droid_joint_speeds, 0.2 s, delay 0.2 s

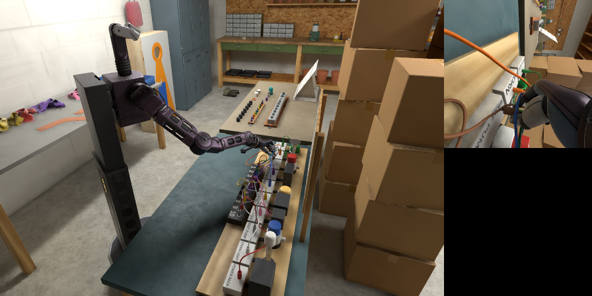R joints 33 38 -30 61 12 -30 -20, 634 -412 76, 37 -66 -66, 88 47 2, 2, tips 9 29 105, 14 49 106, 5 38 52, -8 35 47, -18 35 43. Torso joints 740. Base. Camera -295 -1275 838, 49 71 -50, 82 -58 -2

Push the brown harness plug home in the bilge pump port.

[0.00, -0.01, 0.00, 0.00, -0.01, 0.00, 0.01, 1.00, 0.000, 0.000, 0.000, 0.000, 0.000, 0.000, 0.000, 0.000, 0.000, 0.000, 0.000, 0.000, 0.000, 0.000, 0.000, 0.000, 0.000, 0.000, 0.00]
